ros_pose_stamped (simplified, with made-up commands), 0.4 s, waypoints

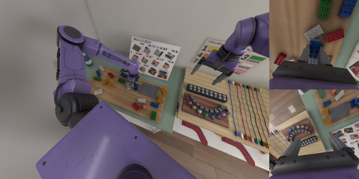R 538 -56 354, 0 0 -100, 0 100 0, 94. L 437 316 72, -1 1 -100, 99 15 -1, 31. Base. Head 38 59. Camera 104 42 704, 40 31 -86, 61 -79 0
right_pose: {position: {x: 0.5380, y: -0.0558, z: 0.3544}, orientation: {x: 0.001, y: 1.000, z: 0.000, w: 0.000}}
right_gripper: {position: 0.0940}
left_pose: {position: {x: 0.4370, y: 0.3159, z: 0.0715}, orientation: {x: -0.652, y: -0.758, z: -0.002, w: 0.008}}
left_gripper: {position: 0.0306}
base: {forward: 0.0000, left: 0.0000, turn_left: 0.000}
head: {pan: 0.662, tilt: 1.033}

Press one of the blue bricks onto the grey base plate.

right_pose: {position: {x: 0.5377, y: -0.0561, z: 0.3546}, orientation: {x: 0.001, y: 1.000, z: 0.000, w: 0.000}}
left_pose: {position: {x: 0.5247, y: 0.2545, z: 0.0687}, orientation: {x: -0.618, y: -0.786, z: 0.000, w: 0.002}}
left_gripper: {position: 0.0207}
